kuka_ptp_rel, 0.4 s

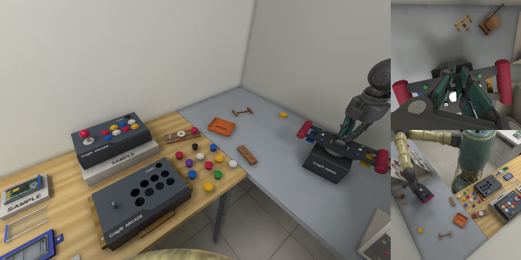R joints 118 54 66 102 98 86 -85, 761 -337 153, 8 -9 -99, -77 -63 -1, 13. Torso joints 517. Base. Camera 130 28 575, 71 26 -65, 34 -94 0

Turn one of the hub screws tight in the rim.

PTP_REL {A1 -2.57, A2 1.29, A3 3.53, A4 0.26, A5 0.45, A6 -2.90, A7 -43.85}
GRIP(21.9)
